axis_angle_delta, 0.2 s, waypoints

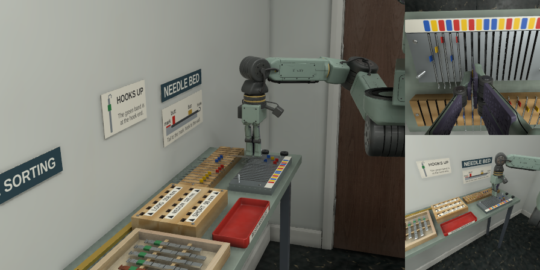R 601 -95 70, 1 0 -100, 2 100 0, 1. Base. Camera 220 1232 523, 37 -89 -28, -93 -37 -3

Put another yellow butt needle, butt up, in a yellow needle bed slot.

position: -3.0 -1.1 -0.7; rotation: 0.06 1.00 0.00 0.6; gripper: 0.0
base: 0.0 0.0 0.0
